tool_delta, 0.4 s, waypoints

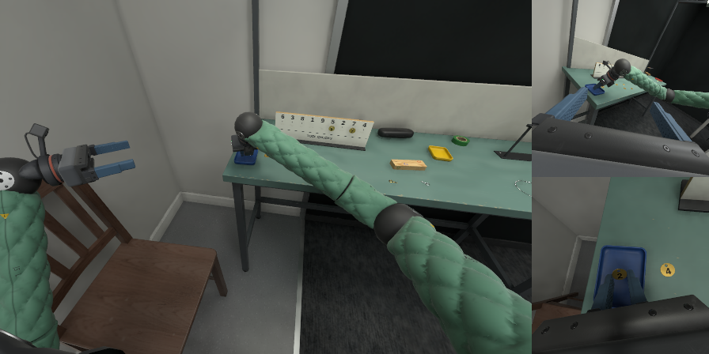R -70 515 733, -10 84 53, 98 0 20, 24. L -341 325 450, 85 7 53, 53 -12 -84, 110. Camera 543, 1 66 75, 100 -1 0

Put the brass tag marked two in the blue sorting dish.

R496500506500499500494 L500500500500500500500
